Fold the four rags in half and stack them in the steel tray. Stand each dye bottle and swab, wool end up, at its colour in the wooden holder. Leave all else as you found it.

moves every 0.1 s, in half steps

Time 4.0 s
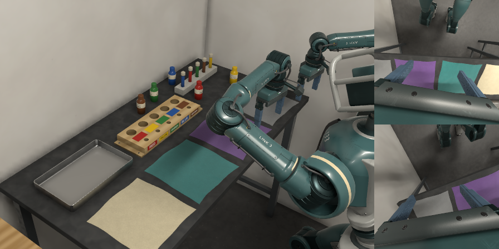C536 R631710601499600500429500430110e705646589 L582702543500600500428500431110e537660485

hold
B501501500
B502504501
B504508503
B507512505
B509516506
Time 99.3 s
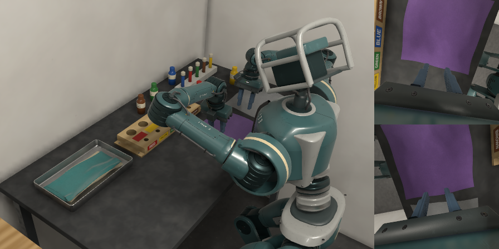C536 R575738619488598484419500559038e655693639 L544738576512598517582500442038e495670507

hold
hold
hold
R500512500 L500512500
R503526500 L503526500
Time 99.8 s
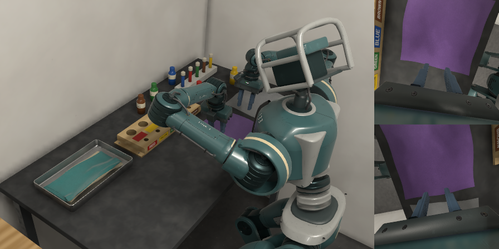C536 R575740619489598484419500559038e655693639 L544740576512598517582500442038e495670507

R503536500 L504536502
R503540500 L504540502
R503542500498500501500 L503542500
R504540502 L503540500500502500500
R504534502 L503536500
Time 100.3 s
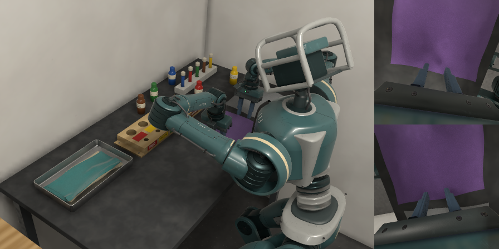C536 R576751619488598483419500559038e657695639 L545751576512598517581500442038e495676510

R501530502 L501530502
R500520500 L501520502
R500510500 L500512500
R500506500 L500506500
R500508500 L500506500
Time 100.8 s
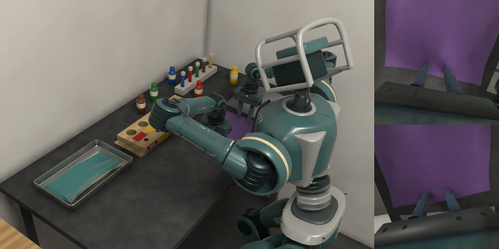C536 R576755619488598483419500559038e657696639 L546755577512598517581500442038e495679511

R500508500500498500500 L500508500
R500506500 L500508500
R500506500500500500500
R500506500500500500503
R500506500500500500503
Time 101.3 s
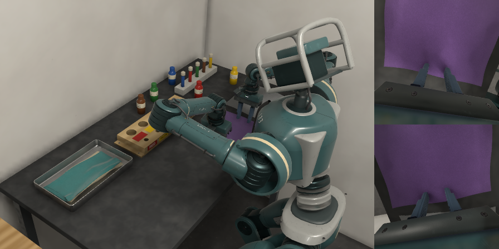C536 R576756619488598484419500558040e657696639 L546756577512598517581500442038e495679511

hold
hold
hold
R498506501499500498493 L500506500500500500495
hold
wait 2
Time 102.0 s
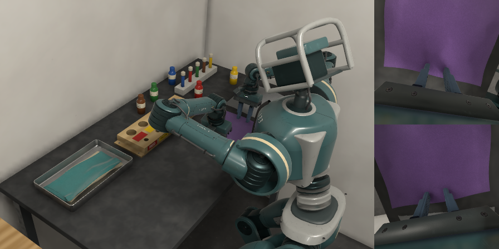C536 R576756620488598484419499558034e656696639 L546756577512598517581500442034e495679511

R503506497499500498495 L498506501500500500495
hold
hold
hold
R502506499499500498495 L500506500500500500495
hold
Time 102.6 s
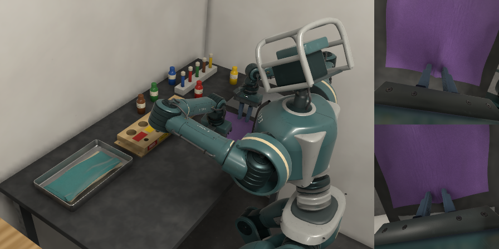C536 R576756619488598484419499558025e657696639 L546756577512598517581500442025e495679511

hold
hold
R502506499499500498495 L500506500498500501495
hold
hold
hold
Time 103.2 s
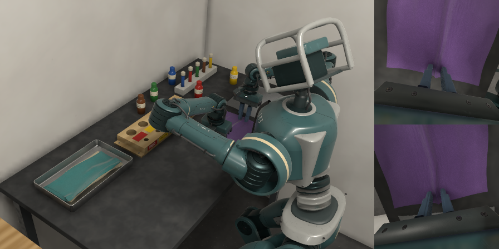C536 R576756620488598484419499558021e656696639 L546756577512598517581500442021e495679512

R504506499497500500497 L498506501500500500497
hold
hold
R502506499
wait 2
R502506499500500497495 L497506500500500500495
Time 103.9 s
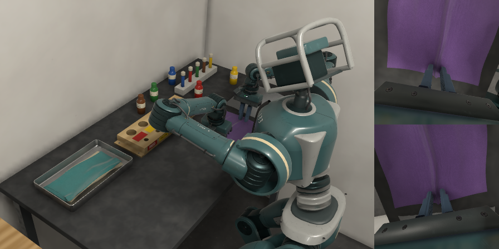C536 R576756619487598483419499558018e657696638 L546756577512598517581500442019e495679512

hold
hold
L500506500
R503506500499500498496 L500506500500500500495
hold
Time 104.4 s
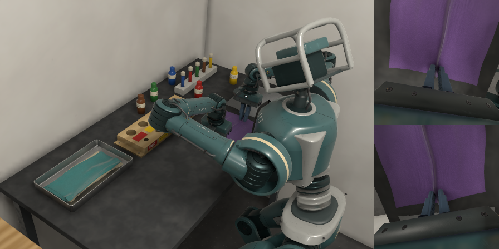C536 R576756619488598484419499558010e656696639 L546756577512598517581500442009e495679512

R504506499499500498497
hold
R502506499 L500506500500500500497
hold
L499506498499500498503
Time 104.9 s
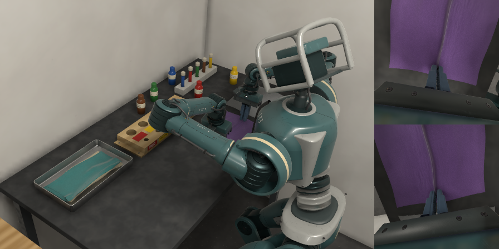C536 R576756619488598484419500558005e656696639 L546756577512598517581501442004e495679512

hold
R502506499500500500495 L500506500498500501495
hold
hold
hold
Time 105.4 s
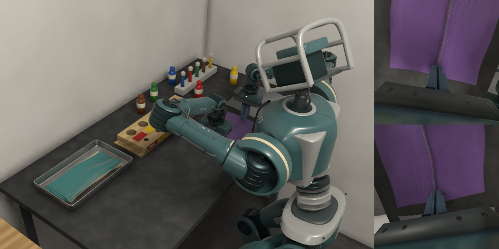C536 R576756619487598484419499558002e657696639 L546756577512598517581500441002e495679512

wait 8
R503498500 L499498498
R503490500 L499488498
R500480500 L500478500
R500472500 L500474500
R500468500 L500470500
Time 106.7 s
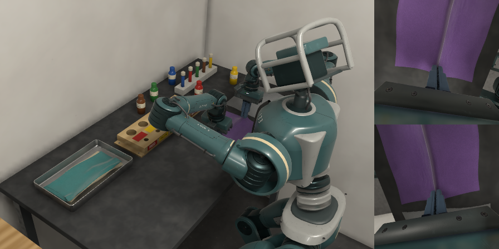C536 R576751619488598484419500558002e657696638 L546751577512598517581500441002e495677511

R500466500 L498466501
R500464500 L499462498
R498460501 L499458498
R497452500501500502500 L497452497501498502500e504468486
R496446498503500503500 L495448497503498503500
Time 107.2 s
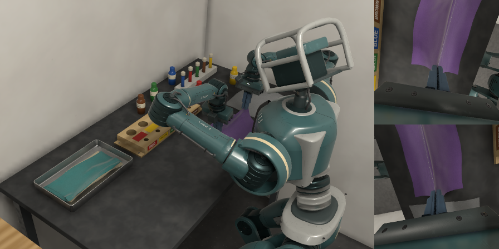C536 R576739619487598484419498558002e657694638 L545739576511598518581501442002e496671508

R495442497 L493442495503500503500
R492440494501500502500 L492440494
R491444492503500503500 L489444491503500503500
R491450492503500503500 L488450489
R485458489504500505500e484482506 L484458487502500506500
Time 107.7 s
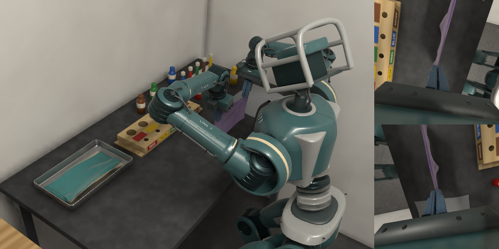C536 R574724617484598486419495558002e653691640 L543724574509598520581505442002e496664502

R478466487504500505500 L477464485502500506500
R468470480504500505500 L468468477502500506500
R458472475505500506500 L459470472505500506500
R452474470505500506500 L450474469505500506500
R446476467505500506500 L445476465504500507500
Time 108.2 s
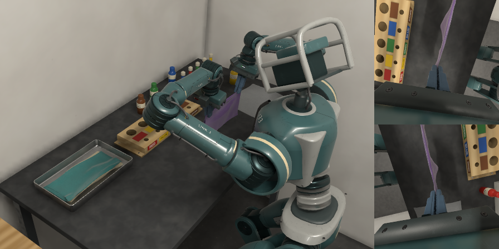C536 R563715610479597490419488558002e642686643 L532715567503597524581512442002e493661490

R441482466505500506500e434472508 L442480465504498507500
R441486466505500506500e440472506 L442486465502498506500
R445492468505500506500 L445492465502500506500
R447496471504500507500 L447496468504500507500
R449498473504500507500 L447498471504500507500e495508450
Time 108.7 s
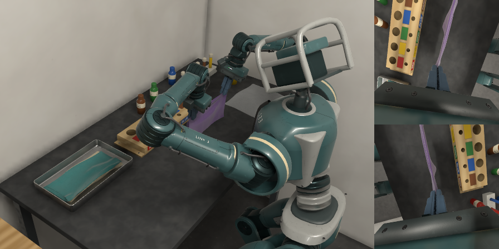C536 R548712601473596493420481557002e625679644 L517713557497596528580519443002e490663474

R449500473505500506500 L447498471502500506500e496510451
R447500474505500506500 L447498471502500506500e497512453
R447500474505500506500 L449498473502500506500e498512454
R451502476504500505500 L450498474502500506500
R454502479504500505500 L452498477502500506500
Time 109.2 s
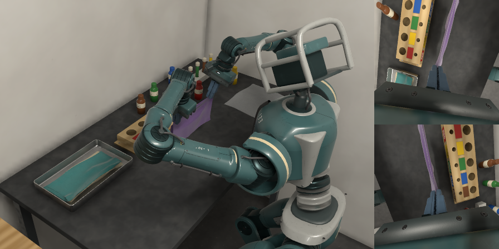C536 R535712594469595497421476556002e610676641 L505712551493595531579524443002e490666462

R456502482504500505500 L456500479502498506500
R459502482504500505500 L459500479504498505500
R463500484 L463498481503500503500
R467502486503500503500 L466498484501500504500
R470502489504500505500 L468498487501500504500
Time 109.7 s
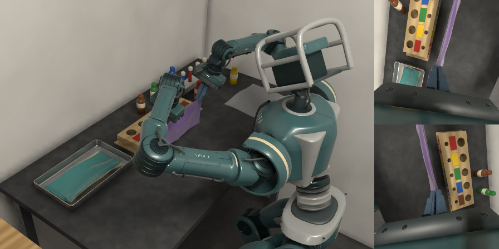C536 R525711588465594499422472555002e599674638 L494712545490594533578528444002e490670454

R474502491 L473500486501500504500
R478502492 L477500488
R482502494501500502500e485492492 L482500491501500502500
R490502498 L489500496
R497502500 L496500498
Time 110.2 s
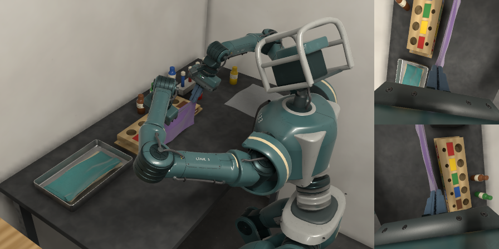C536 R519711586463593500422470555002e594672635 L488712543488593535577530444002e490672450

hold
hold
hold
B500501500
B500504500
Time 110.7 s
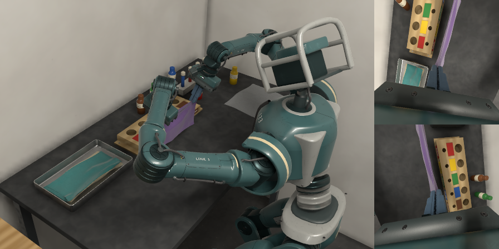C536 R519711585463593500422469555002e594672635 L488712543488593534577530444002e490672450

B500509500
B500513500
B500517500
B500520500
B500524500
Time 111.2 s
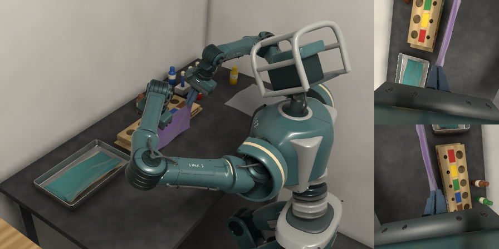C536 R514711578463593500422470555002e590672629 L483712535488593534577530444002e486672444

B500527500
B500529500
B500532500
B500534500
B500535501
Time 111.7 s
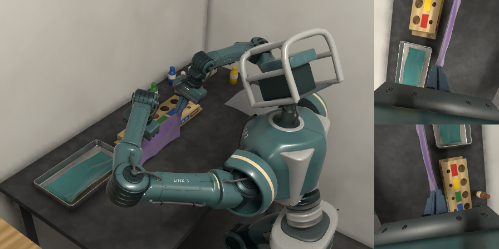C536 R504711563463593500422470555002e580673615 L473712521488593534577530445002e476672430

B500536501
B500537500
B500537500
B500537500
B500536500
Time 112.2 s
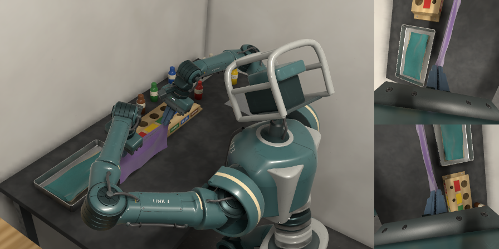C536 R492711546463593500422470555002e568672598 L462712503488593534577530445002e465672412

B499535500
B499534500
B500532500
B500529500
B500526500
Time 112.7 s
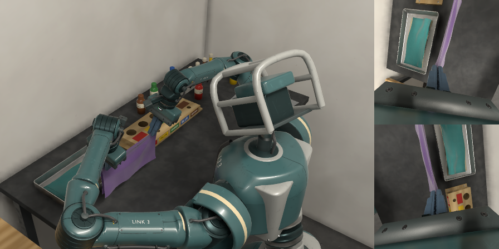C536 R483711531463593500422470555002e558672582 L452712488488593534577530445002e455672397

B500523500
B500520501
B500516501
B500512500
B500508499
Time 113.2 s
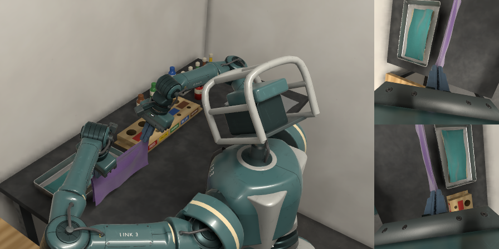C536 R477711523463593500422470555002e552672574 L447712481488593535578531445002e449672388

B500505500
hold
hold
hold
hold
hold
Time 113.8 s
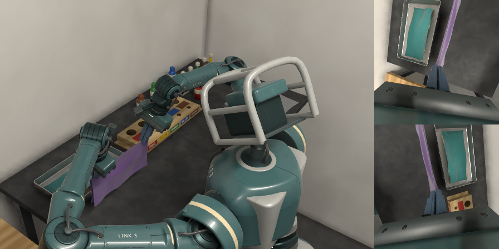C536 R477711523463593500422470555002e552672573 L446712480488593534578530445002e448672387

R492500506501500502500 L491500505501500502500
R483500511504500505500 L483500511504500505500
R476502518505500506500 L476500518504500507500
R471502524506500508500 L471498522505500509500
R465502529508500509500 L464498525508500509500
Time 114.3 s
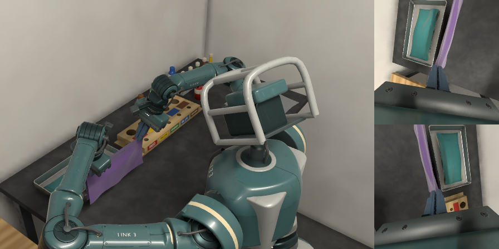C536 R472711526459591502423464554002e551673573 L441712483484591537576536446002e448672389

R459502532509502511500 L458498527509500511500
R454504536509502511500 L452500533509500514500
R450504539510500512500 L449500535509500514500
R448504541512500514500 L448498538510500515500
R448502541512502514500 L445498538510498515500e497496521
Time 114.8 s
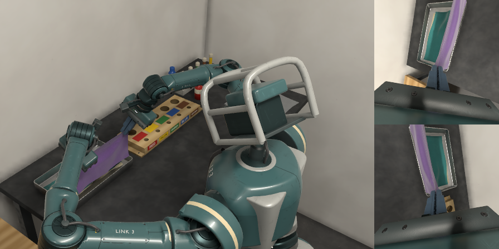C536 R459711535449586509428452551002e548675572 L428711492474586545571548449002e446674393

R449502542513502515500 L445498538510498515500e497498521
R449504542513500515500 L447496539511500517500
R448504544513500515500 L447498539513500518500
R446504545514500517500 L447500539514500520500
R448504544515500518500e489506496 L447502539514500520500
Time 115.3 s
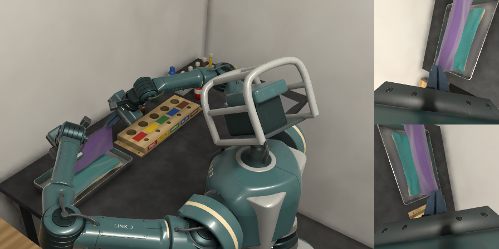C536 R444711545437576518437437545002e544678570 L414711502462576553563564455002e444676399

R449504542515500518500 L448502538513500518500
R455506537514500517500 L454502533513500515500
R462510532512500514500 L462506529513500515500
R469516526512500514500 L468512524510498515500
R477522522510502512500 L474518519509500514500
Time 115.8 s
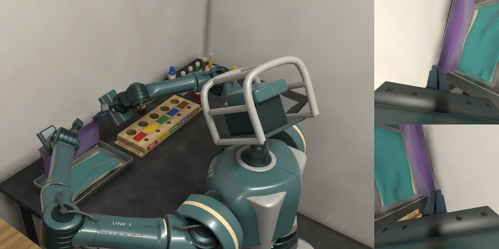C536 R432713553427563526447424537002e541681569 L402713511451563560552576462002e443680404

R484522518508502509500 L482518515508500509500
R487520513506500508500 L488516510506500508500
R493514511 L492510506
hold
hold
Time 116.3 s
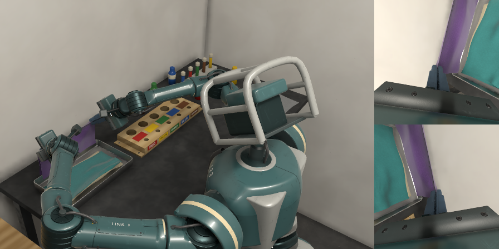C536 R429716556424558529452419534002e540684569 L398716513448558563548581465002e442683405

R503502503
hold
hold
hold
hold
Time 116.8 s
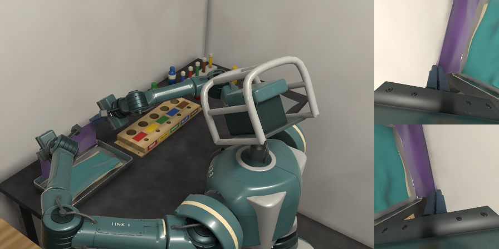C536 R429716556424558529452419534002e540684569 L398716513448558563548581465002e442683405

hold
hold
hold
hold
hold
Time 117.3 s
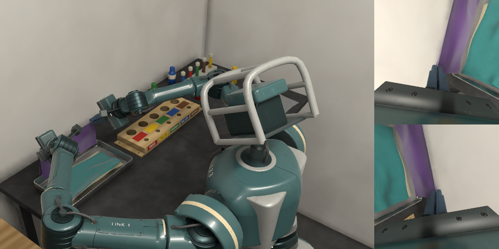C536 R429716556424558529452419534002e540684569 L398716513448558563548581465002e442683405

hold
R498510507 L497504503
R495516509 L494510505499498498500
R495522512499502498500 L494518505
R496526511497502497500 L495522504500498497500
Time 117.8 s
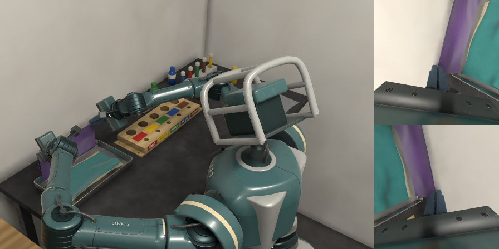C536 R428719557424559528451420535002e540685569 L398719514448559562549580465002e442684407

R498528507498500494500 L497524503498498494500
R503528503496500493500 L499524498495500494500
R513528497494502490500 L509522492491500489500e501492504
R524526491490502485500 L518522485489498483500
R527524488487500482500 L523520481489498483500
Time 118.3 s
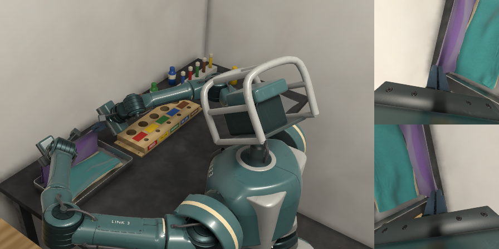C536 R431726555430568524444428541002e539687569 L400726512455568558557572460002e442684408

R525526487490500482500 L523524481487500485500
R524528488492500484500 L522524482487500485500
R524528488490502485500 L520524483488498486500
R524528491491502486500 L518526485490498488500
R524528491493500485500 L518526485491498486500
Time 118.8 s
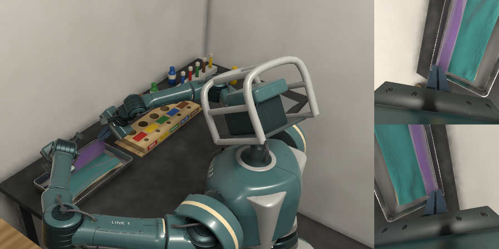C536 R437732551440578517435440547002e539688569 L406732508464578551565560454002e442684408

R522528489491500486500 L518526485491500486500
R522528489491500486500 L518526485490500488500
R521530491493500488500 L518526485491498489500
R521530491494502490500 L517526486492498491500
R521528491494502490500 L517526486492500491500
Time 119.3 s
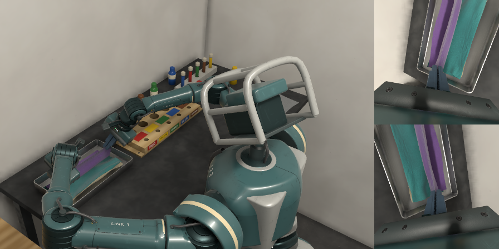C536 R442739547448585511429451551002e539690570 L411739505473585545571549450002e442686407

R522528492494500490500 L518526485491500489500
R522528492494500490500 L518526485491500489500
R522528492495500488500 L518524485492500491500
R522528492497500490500 L518524485494498492500
R522526489495500491500 L518524485494498492500
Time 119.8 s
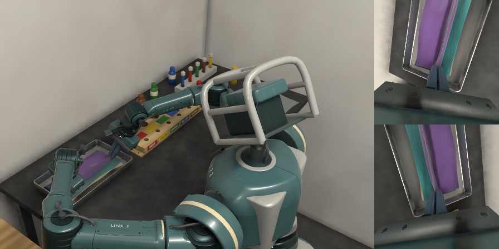C536 R447746544456590506425460553002e540692570 L416746501480590539575540447002e442687407

R521524491495502491500e504500502 L517522486495500494500
R518522493496502493500 L515518487495500494500e500500497
R516518494498500494500 L511514488e500494500
R514514498499500496500 L509510492497498497500
hold
